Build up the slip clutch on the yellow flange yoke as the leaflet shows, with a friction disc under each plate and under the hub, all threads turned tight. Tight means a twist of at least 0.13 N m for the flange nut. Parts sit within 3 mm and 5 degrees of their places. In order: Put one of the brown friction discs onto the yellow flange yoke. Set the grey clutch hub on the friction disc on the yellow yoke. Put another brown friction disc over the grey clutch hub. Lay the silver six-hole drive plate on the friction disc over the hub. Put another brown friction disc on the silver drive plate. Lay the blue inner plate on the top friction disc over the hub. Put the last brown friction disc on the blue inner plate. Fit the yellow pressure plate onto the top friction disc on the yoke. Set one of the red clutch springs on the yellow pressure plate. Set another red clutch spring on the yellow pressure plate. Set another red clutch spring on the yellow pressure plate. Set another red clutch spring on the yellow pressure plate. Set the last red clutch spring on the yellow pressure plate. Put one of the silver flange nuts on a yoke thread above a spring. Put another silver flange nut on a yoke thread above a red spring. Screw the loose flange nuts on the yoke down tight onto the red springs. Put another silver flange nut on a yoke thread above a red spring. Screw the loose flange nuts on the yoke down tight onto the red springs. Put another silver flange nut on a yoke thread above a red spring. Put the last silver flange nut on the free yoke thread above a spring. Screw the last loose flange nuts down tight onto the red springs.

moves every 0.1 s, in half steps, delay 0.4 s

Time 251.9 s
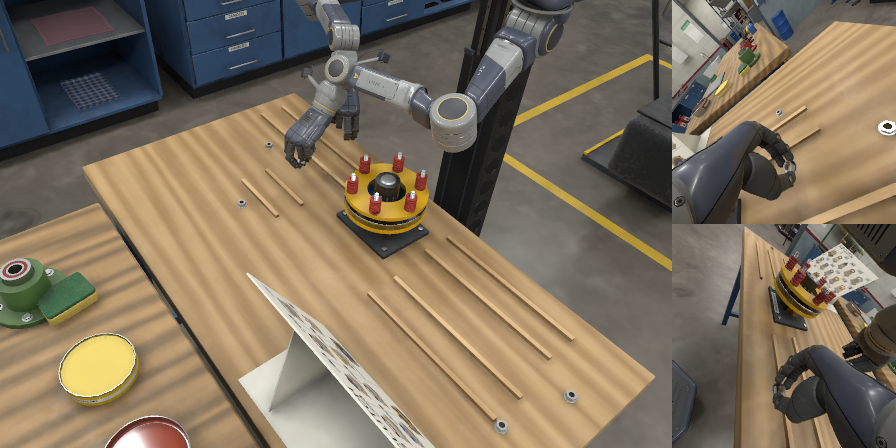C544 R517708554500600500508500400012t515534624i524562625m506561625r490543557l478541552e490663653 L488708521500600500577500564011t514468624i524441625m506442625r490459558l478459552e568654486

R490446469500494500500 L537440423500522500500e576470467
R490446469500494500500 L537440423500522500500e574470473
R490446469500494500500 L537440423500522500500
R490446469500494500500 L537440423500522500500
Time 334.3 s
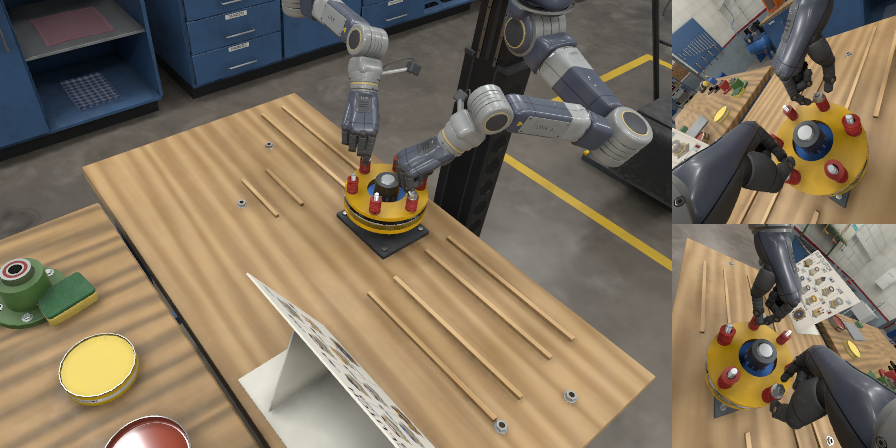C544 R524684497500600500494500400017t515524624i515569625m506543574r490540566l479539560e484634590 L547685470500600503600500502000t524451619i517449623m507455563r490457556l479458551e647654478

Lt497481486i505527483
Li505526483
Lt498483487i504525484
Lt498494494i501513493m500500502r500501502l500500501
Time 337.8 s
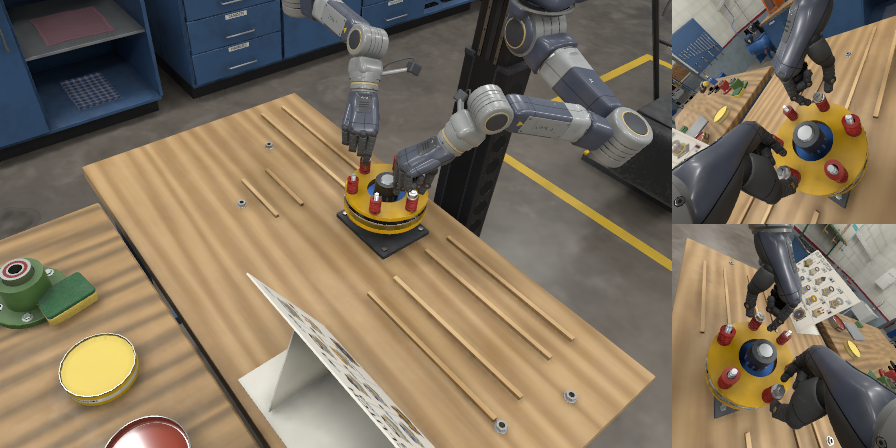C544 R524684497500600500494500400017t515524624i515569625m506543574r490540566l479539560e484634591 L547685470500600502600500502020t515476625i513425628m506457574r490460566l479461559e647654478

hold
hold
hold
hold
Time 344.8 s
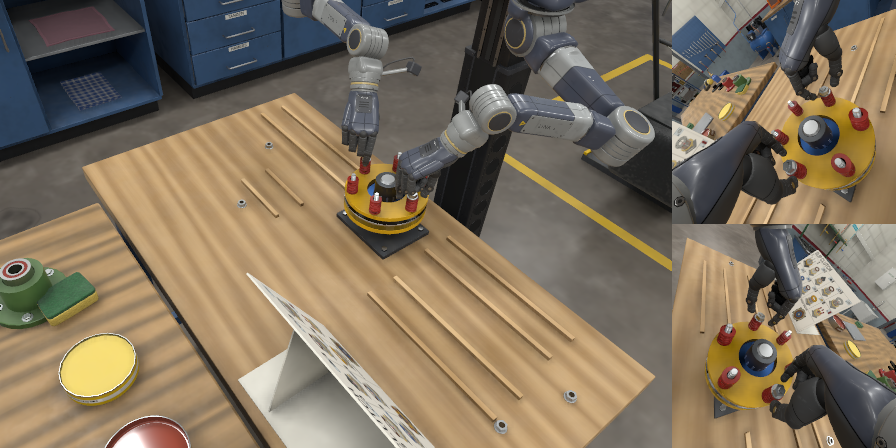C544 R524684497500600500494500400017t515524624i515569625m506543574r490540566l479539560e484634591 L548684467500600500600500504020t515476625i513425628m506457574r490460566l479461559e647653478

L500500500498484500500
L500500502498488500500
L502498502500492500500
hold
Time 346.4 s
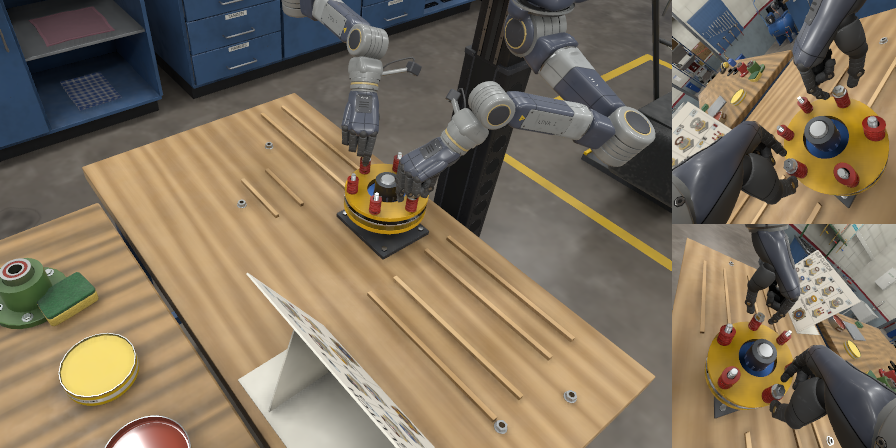C544 R524684497500600500494500400017t515524624i515569625m506543574r490540566l479539560e484634591 L548685466500600500598500522020t515476625i513425628m506457574r490460566l479461559e648654479

L502498504t500496500i500505499
Lt500495499i501511498
Lt502481493i504528490m500500498r500500498l500500498
Lt504470487i508539481m500500497r500500497
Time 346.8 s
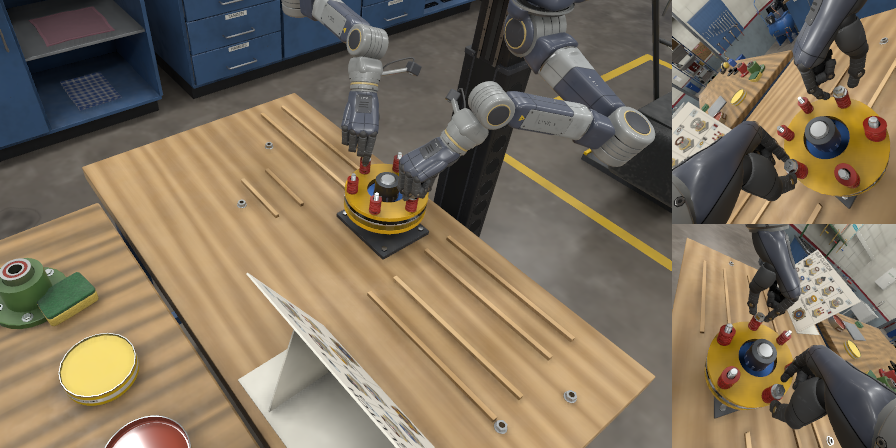C544 R524684497500600500494500400017t515524624i515569625m506543574r490540566l479539560e484634591 L547685466500600500598500522008t515470625i515439628m506457574r490460566l479461559e648654479

Lt503470486i505537481m500500497r500500497l501500497
Lt503467485i503538480m500500497r500500497
Li506538480m500500497r500500497l501499498
Lt505465484i507539479m500500497r500500497l500500498
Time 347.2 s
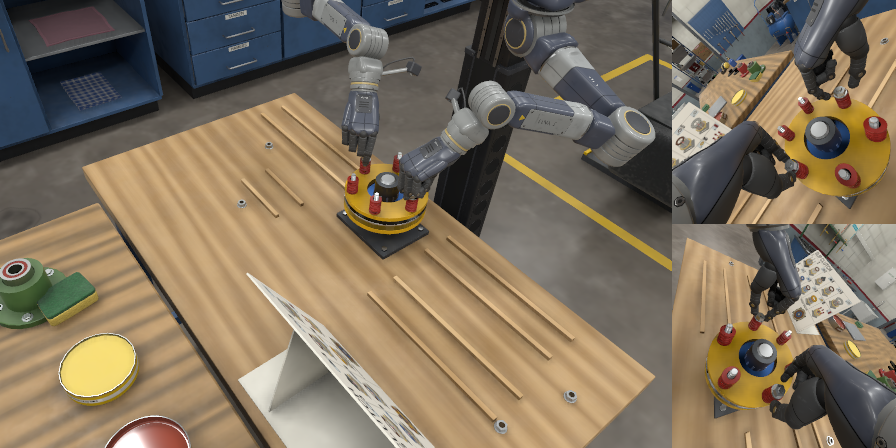C544 R524684497500600500494500400017t515524624i515569625m506543574r490540566l479539560e484634591 L547684466499600499598501522004t515468625i517441628m506457573r490460566l479461559e648654479

Lt506465483i508541478m500500497r500500497l500500498
Lt506464483i508542477m500500497l500500498
Lt506463482i509543475m500500497r500499498l500499498
Li510545474m500499498l500499498
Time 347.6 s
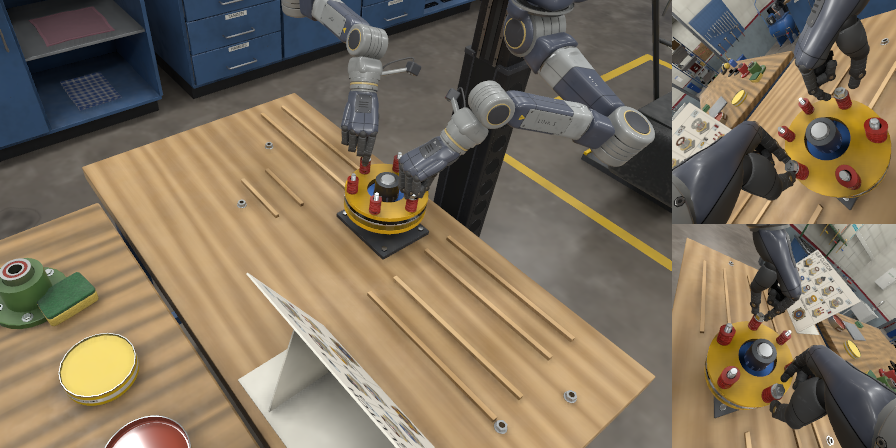C544 R524684497500600500494500400017t515524624i515569625m506543574r490540566l479539560e484634591 L547684466499600499598501522003t514468624i517443627m506457569r490460562l479460556e648654479

Lt507462481m500499498r500499498
hold
hold
Lt507462480i510546473r499499499l500499499
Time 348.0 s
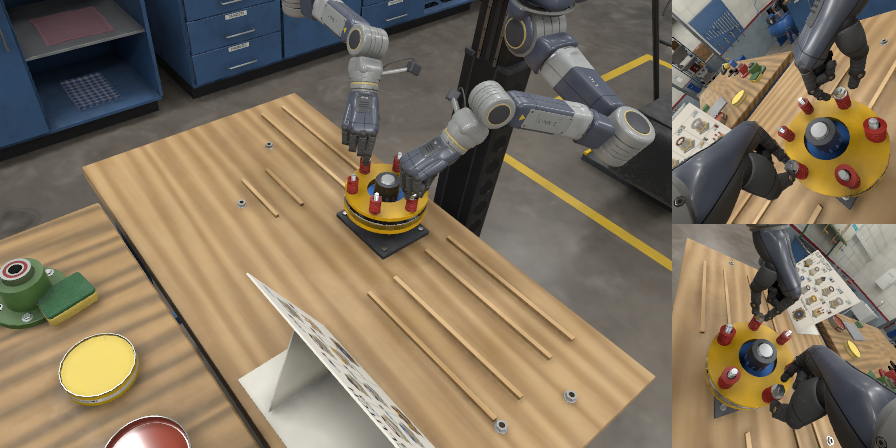C544 R524684497500600500494500400017t515524624i515569625m506543574r490540566l479539560e484634591 L547684466499600499598501522003t514467624i516442627m506456565r490459558l479459553e648654479

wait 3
L502502502500512498500e496490494
L502502502500526498500
L502502502500534498500
L500502502500534498500
L500502502500534498500
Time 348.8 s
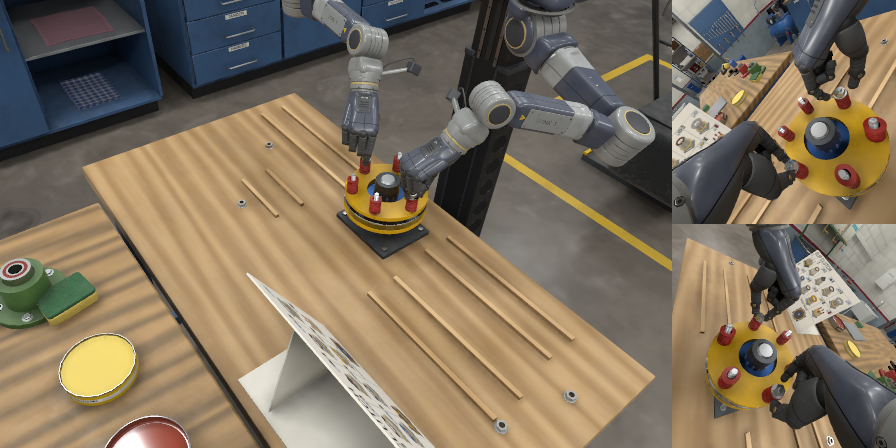C544 R524684497500600500494500400017t515524624i515569625m506543574r490540566l479539560e484634591 L547684466499600499598501522003t515467624i516442627m506455563r490458556l478458551e648654479

L500502504500534498500
L500502504500534498500t500463481m500499499r500499499
L500502504500534498500
L498502506502534498500e475492486
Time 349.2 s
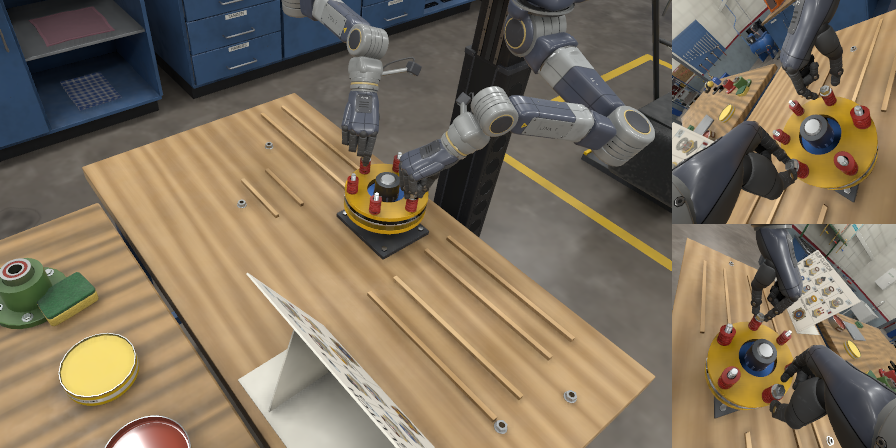C544 R524684497500600500494500400017t515524624i515569625m506543574r490540566l479539560e484634591 L547684466499600499600501500003t519467624i516442627m506456563r490458556l478458551e647653478

L507502512502532496500t506481490i510542473
L511500511500520498500t507480489
hold
Lt509480489
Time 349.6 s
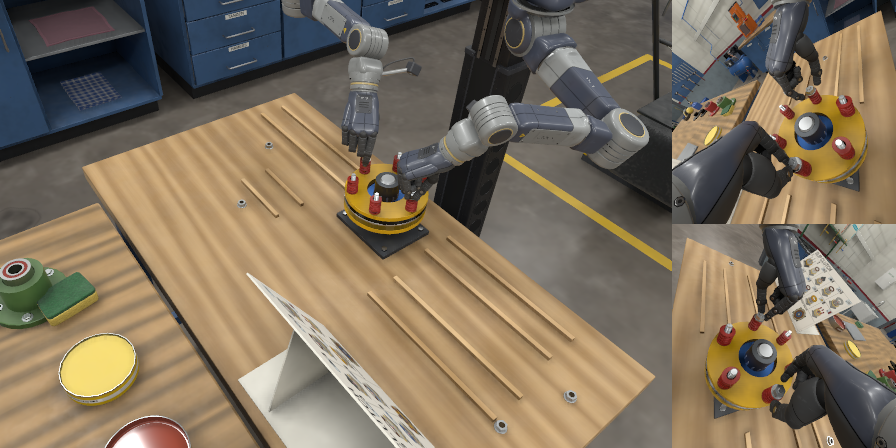C544 R524684497500600500494500400017t515524624i515569625m506543574r490540566l479539560e484634591 L547684465499600499598501479000t514461622i516444627m506455563r490457556l478458551e643654476

Li509539474
Lt510483490
hold
hold
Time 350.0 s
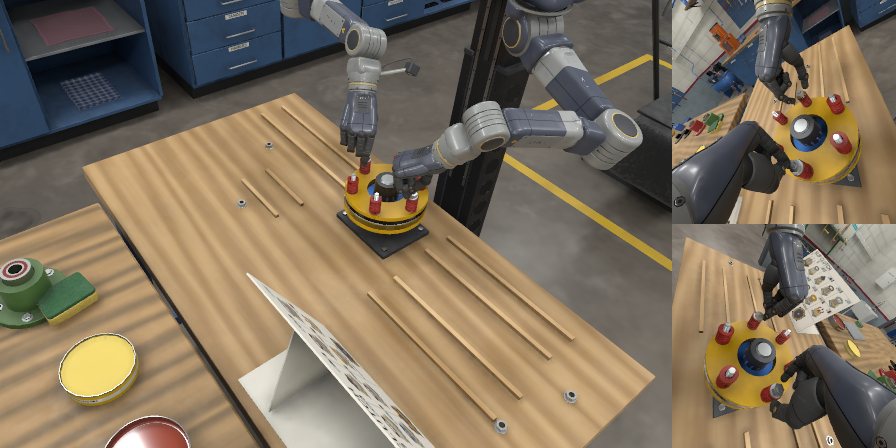C544 R523684497500600500494500400017t515524624i515569625m506543574r490540566l479539560e483634591 L545684465499600499592500462000t509448617i517450625m506455562r490457556l478458551e640653475

L504496504500500500500
hold
Lt510483489i509537475
L510498505i509536475
Lt509483488i510536475
L502498504500500500500t508488492i509531481m500500498r500499499l500499499
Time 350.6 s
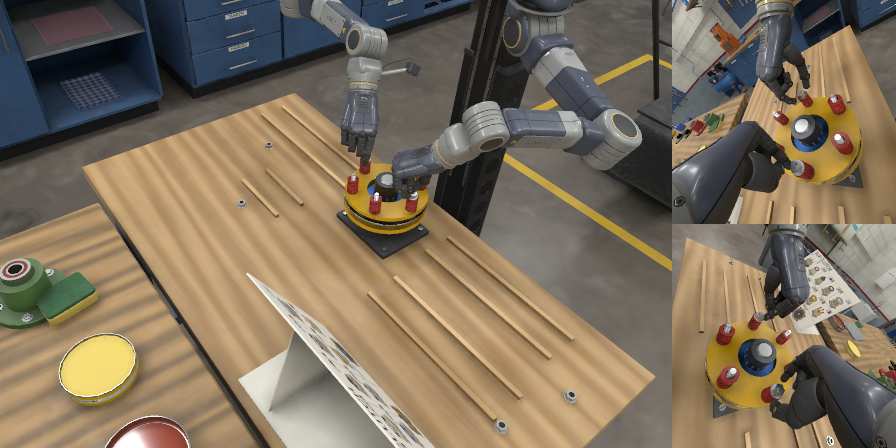C544 R524684497500600500494500400017t515524624i515569625m506543574r490540566l479539560e484634591 L545684465499600499592501462000t508447617i517452625m506454562r490457556l478458551e640653475

Lt506495496i507524487m500499498r500499498l500499498
L508496503t505502501i505514494m500499498r500499498
Lt504509504i504505498m500499498r500499498l500499498
Lt504513505i503500500m500501500r500499500l500501500
Lt504511504i503501500m500502503r500501503l501502503
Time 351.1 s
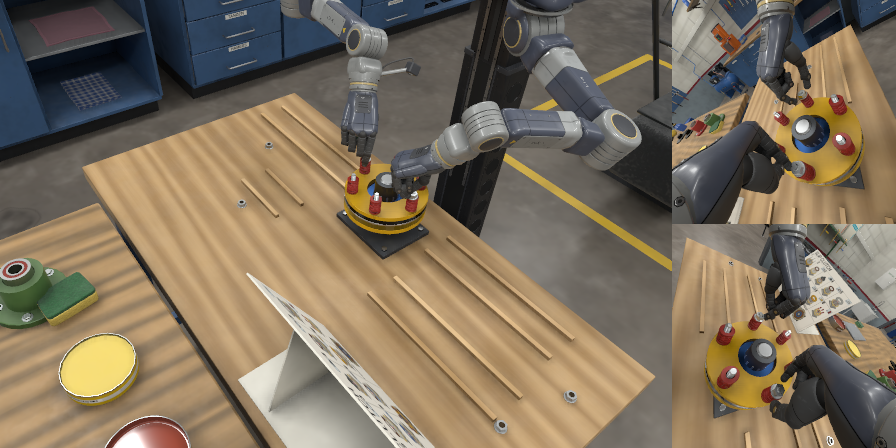C544 R524684497500600500494500400017t515524624i515569625m506543574r490540566l479539560e484634591 L544684465498600499592501462000t509446616i518454624m506454562r490457556l478458551e640653475

Lm500502506r500502504l501502504
Lm500501506r500502504l501501504
L500498506500500500500t501500501i498504499r500501503l501501503
Lt501499501i498505498m500500502r500500502
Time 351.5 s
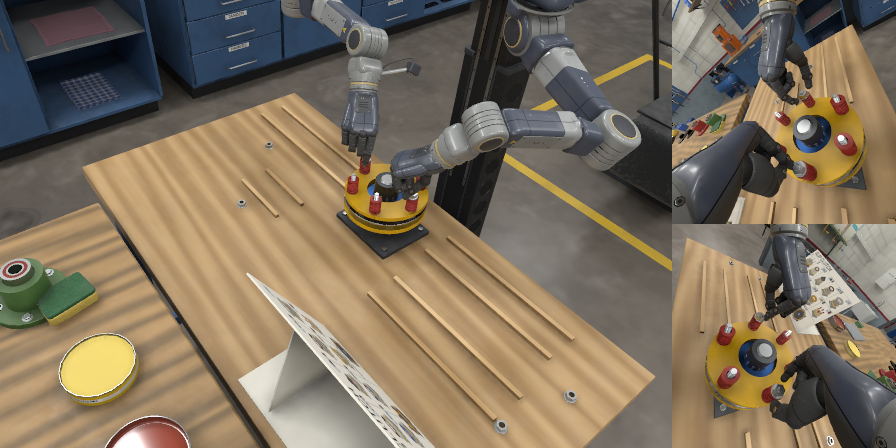C544 R524684497500600500494500400017t515524624i515569625m506543574r490540566l479539560e484634591 L544684464498600499593502462000t510455619i522454624m506454560r490456553l477457548e639653475

Lt502499501
L502498504i499504498m500501501r500500501l500500501
hold
L500498504t501499500i499505498m500500501
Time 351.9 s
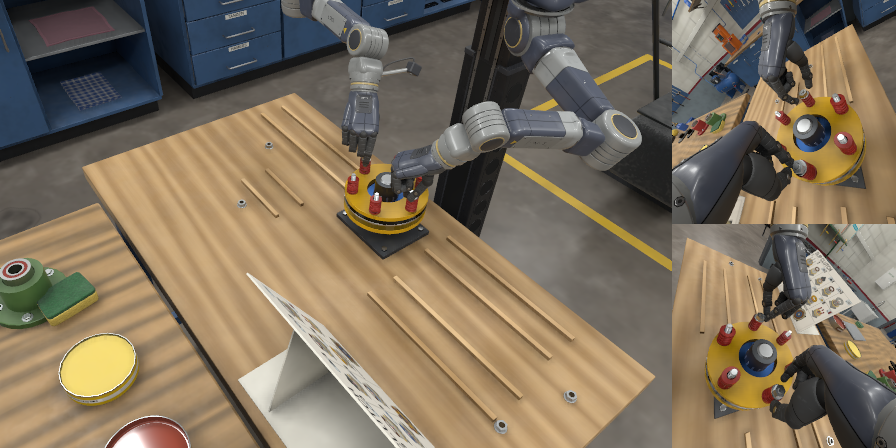C544 R524684497500600500494500400017t515524624i515569625m506543574r490540566l479539560e484634591 L544684464498600499593502462000t512462621i522452625m506456566r490458559l478459553e639653474

hold
hold
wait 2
Lt501501500i500501500m500500501r500501501l501500501
Lt501507500i498490502m500500503r500501503l501501502
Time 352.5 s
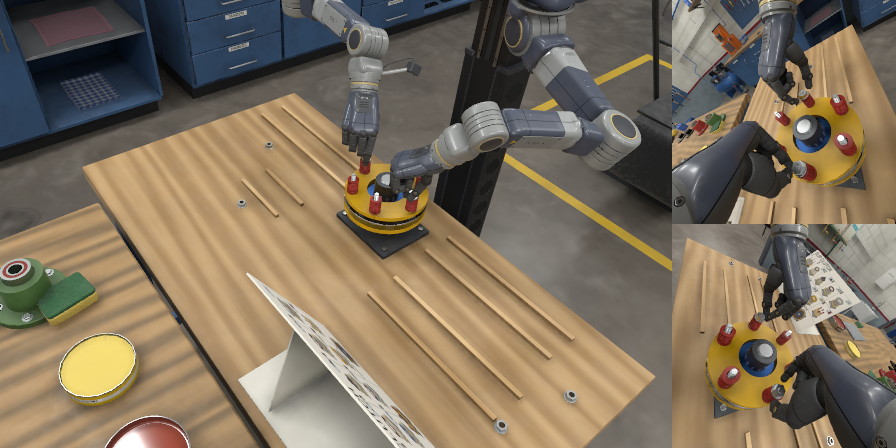C544 R524684497500600500494500400017t515524624i515569625m506543574r490540566l479539560e484634591 L544684465498600499593502462000t513462623i519453624m506456568r490458560l478460555e639653474

Lt501512501i497480502m500500505r500501505l501502503
Lt501512501i498480501m500500505r500501505l500501503
Lt501507501i498487500r500500502
Lr500500501l500500501
Ll500500501
Lt501500500i499500499
hold
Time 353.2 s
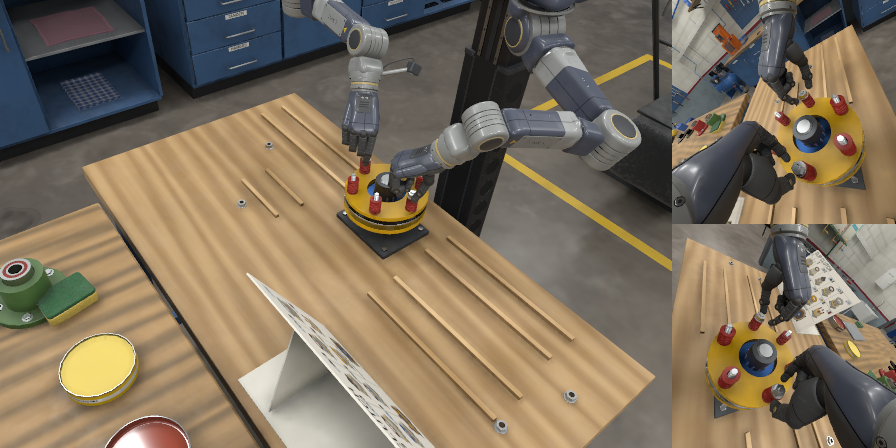C544 R524684497500600500494500400017t515524624i515569625m506543574r490540566l479539560e484634591 L544684465498600499593502462012t514473623i517436626m506456573r490460565l479461558e639653474

hold
L515498511500502496500
L533500520502502494500
L529500518
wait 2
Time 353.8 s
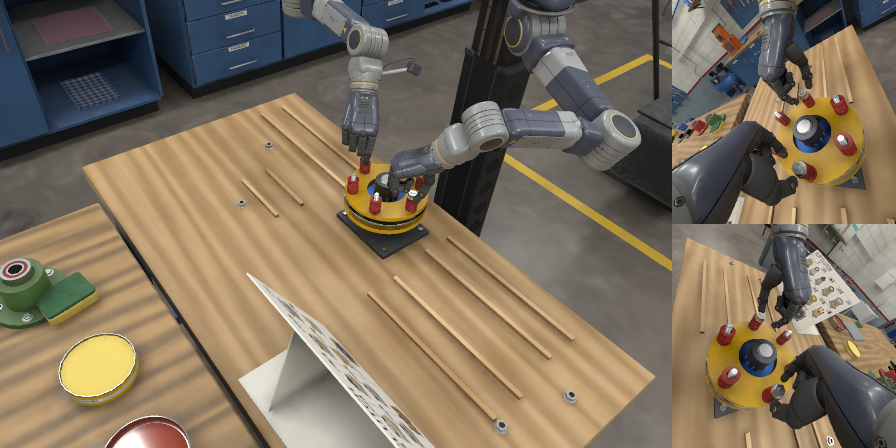C544 R524684497500600500494500400017t515524624i515569625m506543574r490540566l479539560e484634591 L544684465498600499593502462017t515476624i515431625m506456574r490460566l479461559e639653474

hold
hold
hold
hold
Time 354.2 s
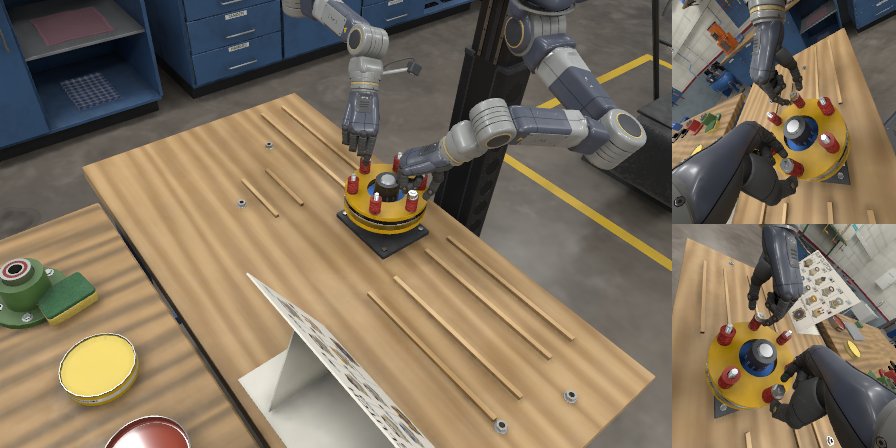C544 R524684497500600500494500400017t515524624i515569625m506543574r490540566l479539560e484634591 L549684467500600500592500461017t515476624i515431625m506456574r490460566l479461559e642654476

hold
L500498502500504500500
L500498502500508500500
L498498502500512500500
L498498502500516500500
L498498502500520500500
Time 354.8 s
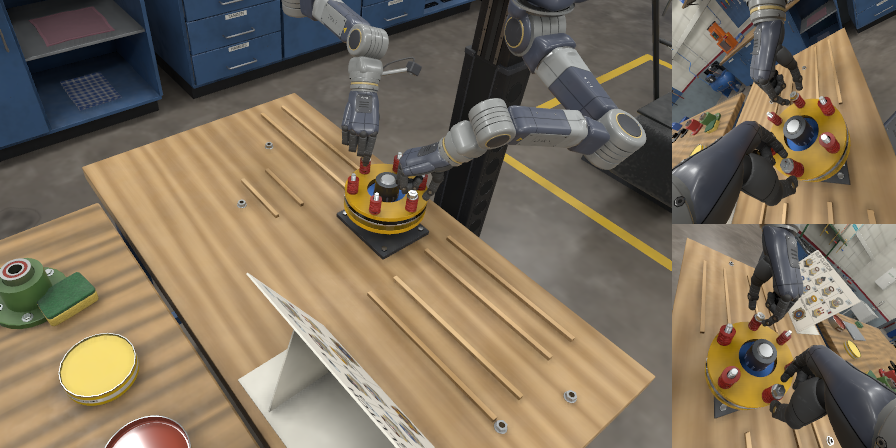C544 R524684497500600500494500400017t515524624i515569625m506543574r490540566l479539560e484634591 L549684467501600500592499461017t515476624i515431625m506456574r490460566l479461559e642653476

L498498502500520500500
L498500502500518500500e485490491
L498498502500518500500
L498498502500520500500
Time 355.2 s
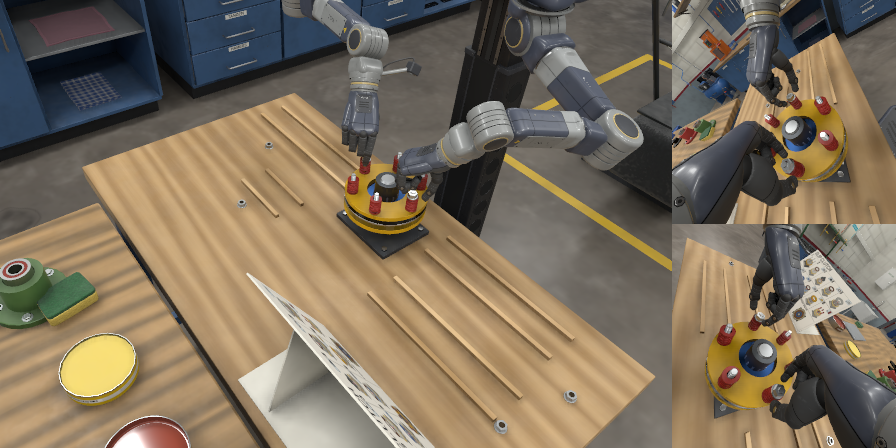C544 R524684497500600500494500400017t515524624i515569625m506543574r490540566l479539560e484634591 L549684467501600500588499453017t515476624i515431625m506456574r490460566l479461559e640653475

L498498502500518502500
L500500500500514500500
L498498502500510500500
hold
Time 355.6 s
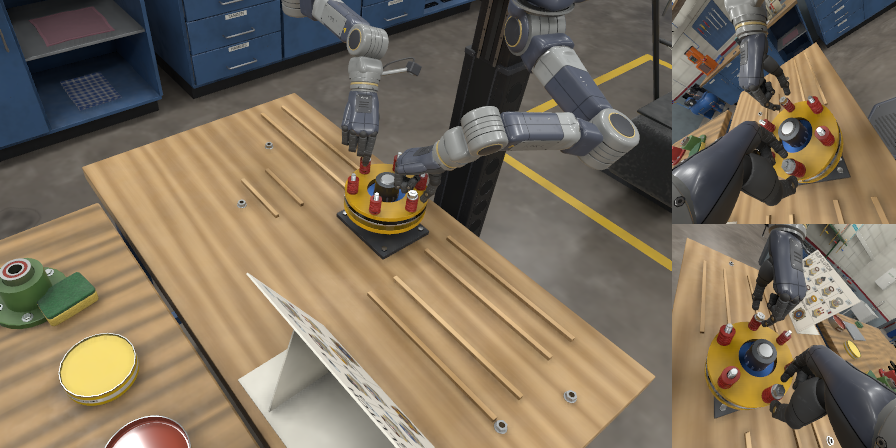C544 R524684497500600500494500400017t515524624i515569625m506543574r490540566l479539560e484634591 L548684467501600500581500441017t515476624i515431625m506456574r490460566l479461559e637652473

hold
hold
Lt500496500i500504500
hold
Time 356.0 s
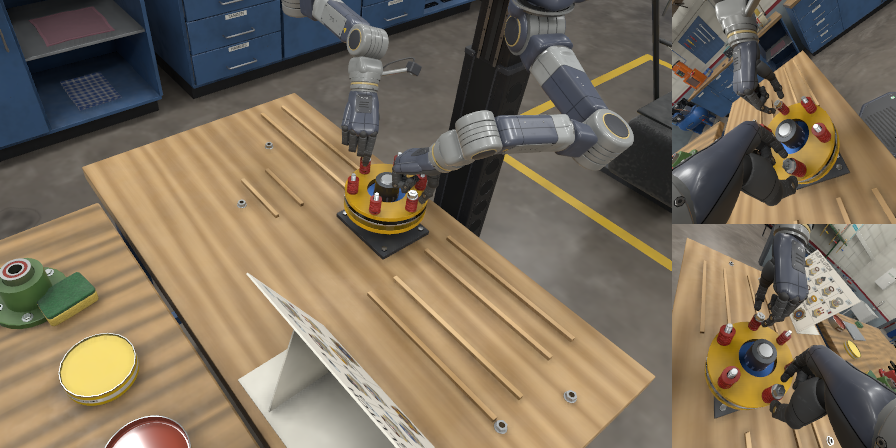C544 R524684497500600500494500400017t515524624i515569625m506543574r490540566l479539560e484634591 L548684466500600501573500432017t515476624i515431625m506456574r490460566l479461559e634651472

Li500504500
Lt500497500i500505500
hold
Lt500497500i500505500
Lt500497501i500500499
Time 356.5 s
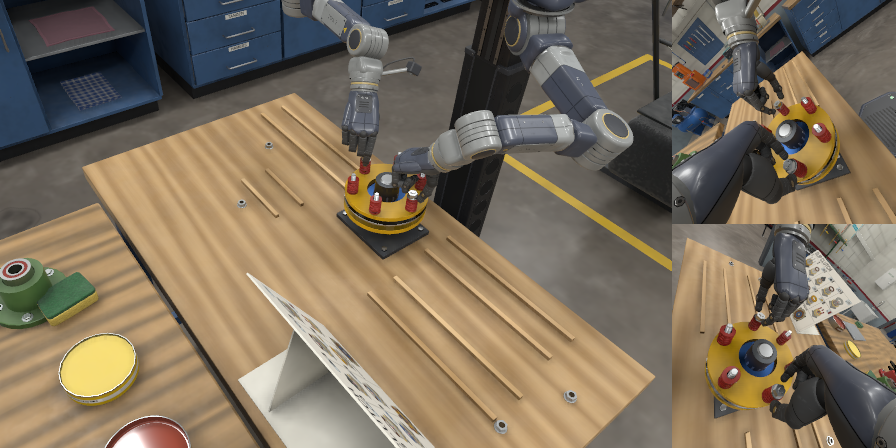C544 R524684497500600500494500400017t515524624i515569625m506543574r490540566l479539560e484634591 L547684466500600500573500432012t515472624i515434625m506456574r490460566l479461559e634651472

L502500502i500499500
Lt500496500i500499500
Lt500494500
Lt500494500
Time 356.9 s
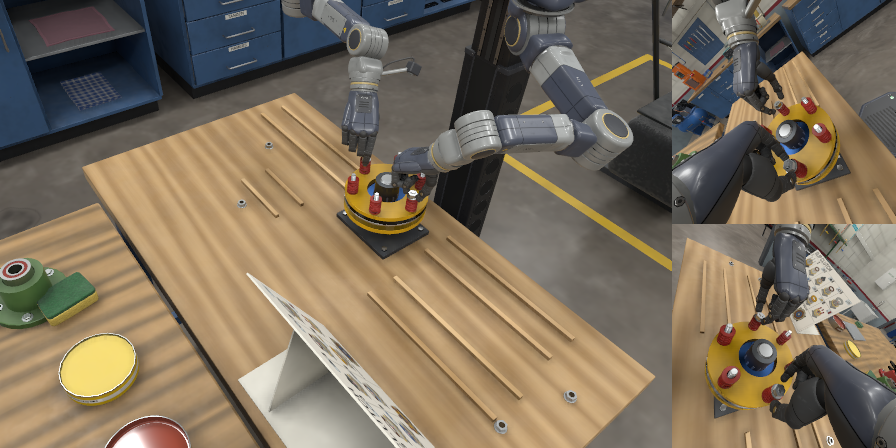C544 R524684497500600500494500400017t515524624i515569625m506543574r490540566l479539560e484634591 L547684467500600501573500432007t515469624i515438626m506456574r490460566l479461559e634651472

Lt500492497i501509497m500500499
Lt502478491i504524491m500500497r500500497l500499498
Lt505466482i507536482l501500497
Lt505463480i508537480m500500497r500500497l501499497
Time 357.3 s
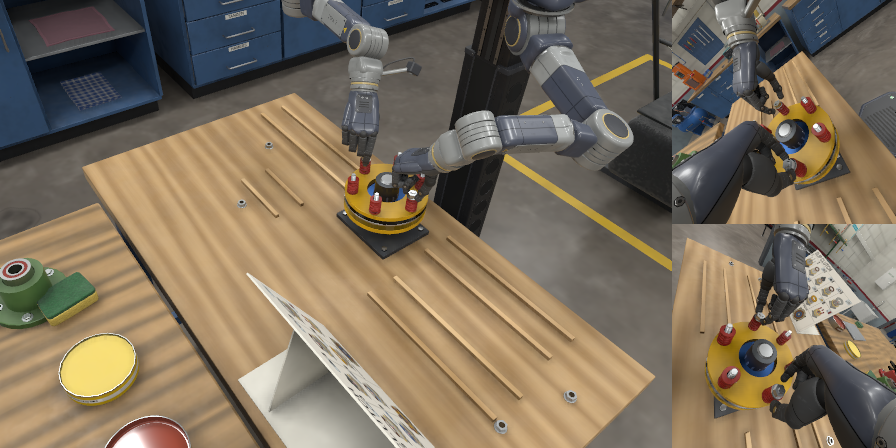C544 R524684497500600500494500400017t515524624i515569625m506543574r490540566l479539560e484634591 L548684466500600500573500432005t515466625i515436626m506456574r490460566l479461559e634651472

Lm500500497r500500497l501499498
Lt505463480m500500497r500500497l500500498
Li508537480m500500497r500500497l500500498
Lm500500497r500500497l500500498
hold
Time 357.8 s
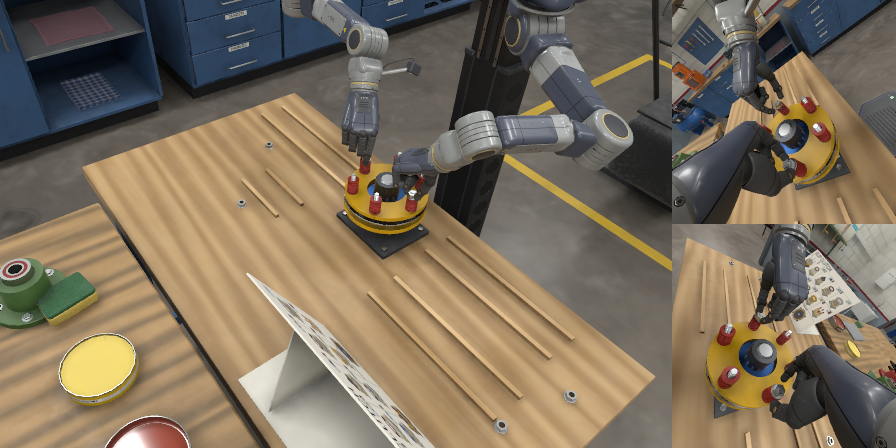C544 R524684497500600500494500400017t515524624i515569625m506543574r490540566l479539560e484634591 L548684466500600501573500432002t515464624i515439625m506456571r490460563l479460556e634651472

Lm500500497r499499498l500499498
hold
Lm500500497r500499498l500499498
hold
hold
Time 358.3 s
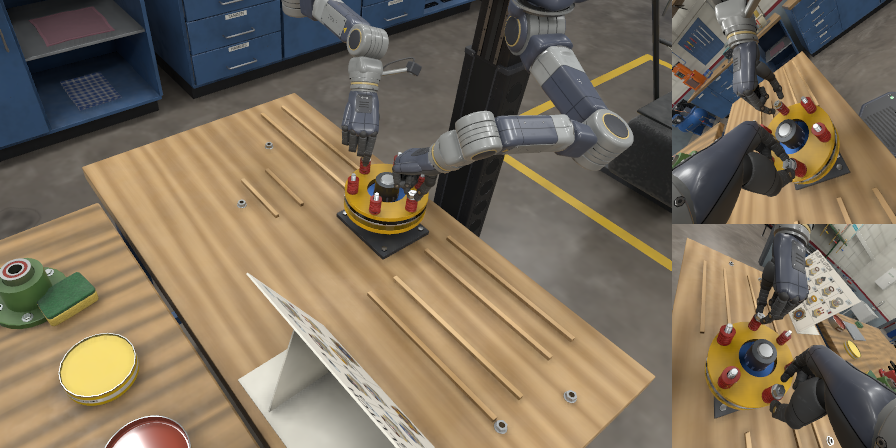C544 R524684497500600500494500400017t515524624i515569625m506543574r490540566l479539560e484634591 L548684466500600501573500432002t515464624i515439625m506456567r491460559l479460553e634651472

L500498504498514500500r499498499
L498498502498528500500
L498498502500532500500
L498498504500532500500
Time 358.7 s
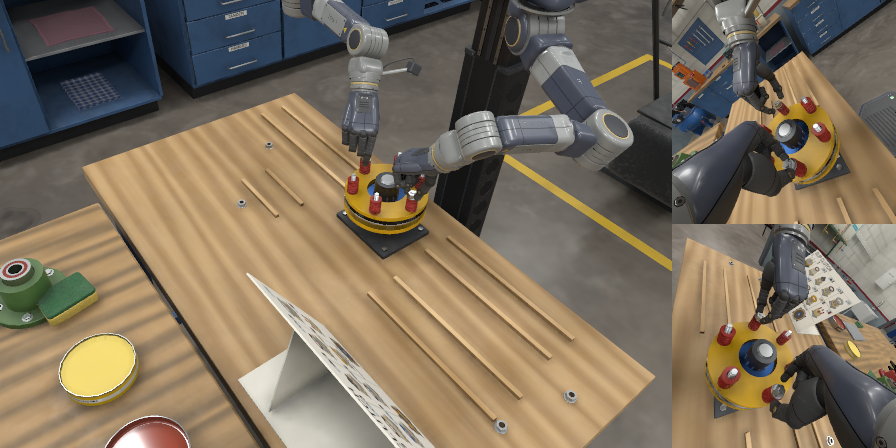C544 R524684497500600500494500400017t515524624i515569625m506543574r490540566l479539560e484634591 L548684466500600501573500432002t515464624i515439625m507455563r490459557l478459551e634651472

L498498504500532500500e467482488
L498498506500532498500
L498498506500532498500
L500498506500530500500t498464480m500499499
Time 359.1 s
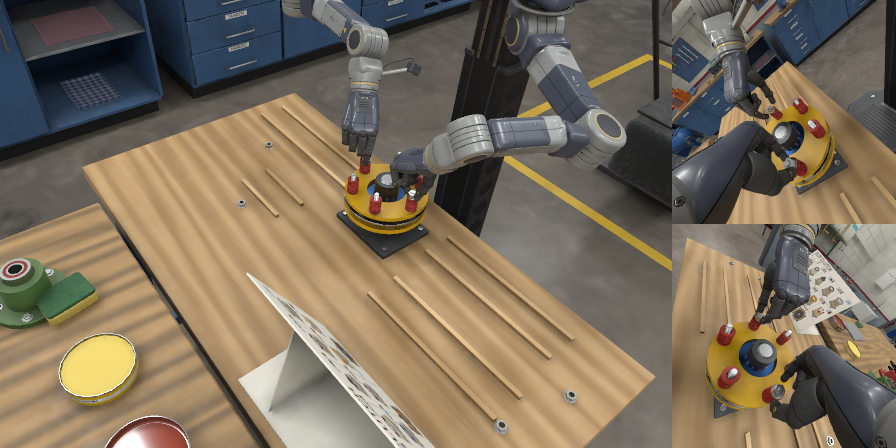C544 R524684497500600500494500400017t515524624i515569625m506543574r490540566l479539560e484634591 L547684466500600500559500419002t518464624i515439625m507456563r490457556l478459551e629650471

L500498506498520500500
hold
Lt495464480
hold
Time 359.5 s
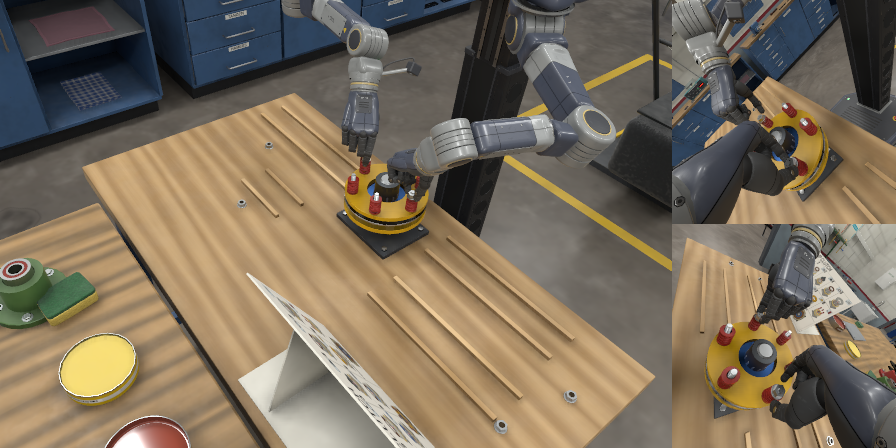C544 R524684497500600500494500400017t515524624i515569625m506543574r490540566l479539560e484634591 L547684466500600501538500407001t522464624i515439625m507455563r490457556l478459551e623647469

hold
hold
hold
Lt495464480i508537479
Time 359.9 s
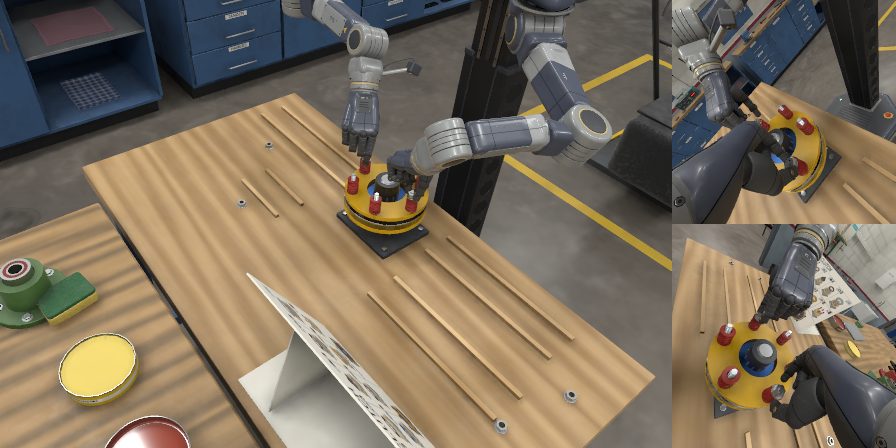C544 R524684497500600500494500400017t515524624i515569625m506543574r490540566l479539560e483634591 L547684466500600500532500405002t521464624i515439625m507455562r490457556l478459551e620647468

hold
hold
hold
hold
hold
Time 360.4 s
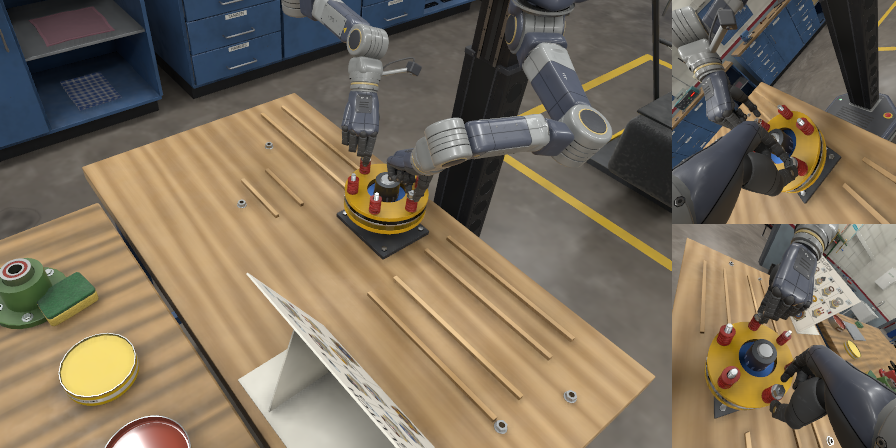C544 R524684497500600500494500400017t515524624i515569625m506543574r490540566l479539560e484634591 L547684466500600500532500405002t521464624i515439625m507455562r490457556l478459551e620647468

hold
Lt497463480
hold
hold
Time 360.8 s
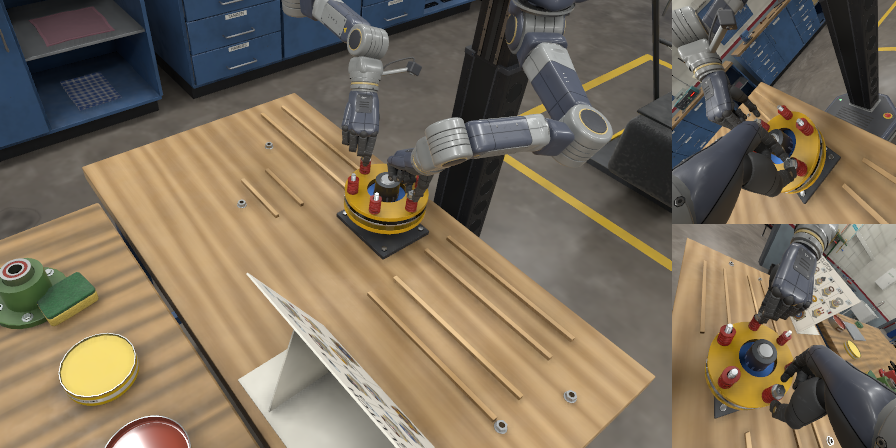C544 R524684497500600500494500400017t515524624i515569625m506543574r490540566l479539560e484634591 L547684466500600500532500405002t518464624i515439625m507455562r490457556l478459551e621647468

hold
hold
Lt498480492i504521492
Lt501500500i500501500
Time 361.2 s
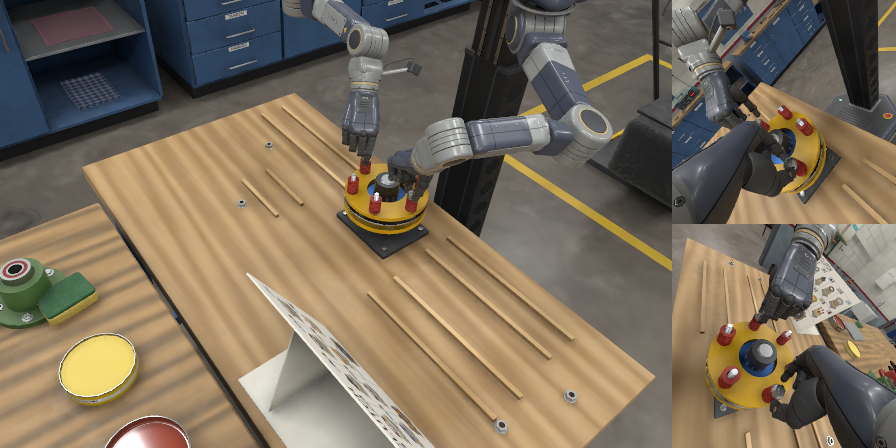C544 R524684497500600500494500400017t515524624i515569625m506543574r490540566l479539560e484634591 L547684466500600500532500405002t517464624i515439625m507455562r490457556l478459551e621647468

Lt500501500i499499500
L500498502500500500500t500502500i499497500
L500498502t499502499i500496499
Lt499509500i500492500m500500502r500501502l500501502
